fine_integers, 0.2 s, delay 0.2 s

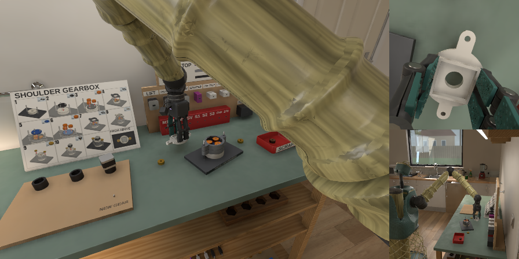R 281 -824 894, 1 0 -100, 41 -91 0, 48. Camera 365 -162 1263, -20 -86 -47, -97 24 -3
28118,-82425,89351,-30687,-6658,-208,4829

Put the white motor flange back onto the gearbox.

25555,-80758,95570,-30673,-6660,-189,3591
